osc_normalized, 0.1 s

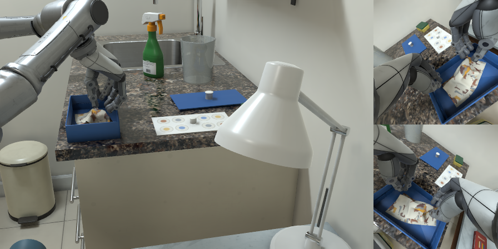R 591 -89 73, -22 9 -97, 94 28 -18, 14, tips 16 35 134, 25 65 135, 6 66 135, -11 66 131. L 571 27 57, -18 -15 -97, -98 -1 18, 0, tips 18 -45 133, 26 -56 135, 6 -53 135, -11 -55 132. Base. Camera 742 -1054 432, 6 91 -40, 100 -6 0

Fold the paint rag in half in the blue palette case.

[0.000, 0.002, 0.006, 0.000, 0.000, 0.000, 0.71, 0.000, 0.000, 0.000, 0.000, 0.000, 0.000, 0.000, 0.000, 0.000, 0.000, 0.000, 0.000, 0.000, 0.000, 0.000, 0.000, 0.000, 0.000, 1.00, 0.000, 0.000, 0.000, 0.000, 0.000, 0.000, 0.000, 0.000, 0.000, 0.000, 0.000, 0.000, 0.000, 0.000, 0.000]
